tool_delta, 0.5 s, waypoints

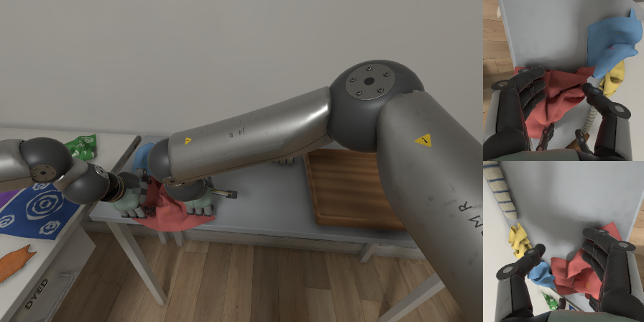R -103 507 447, 1 81 59, -11 59 -80, 59, tips 0 -39 145, 23 38 147, 0 38 147, -23 38 147. L -270 509 440, 9 81 58, 6 -59 81, 59, tips 0 40 145, 23 -38 147, 0 -38 147, -23 -38 147. Base. Camera 551, 0 65 76, 100 0 0

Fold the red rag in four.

R500500500500500500501t500500500i500501500m500501500r500500500 L499502500500500500501t500500500r500500500 B500500500
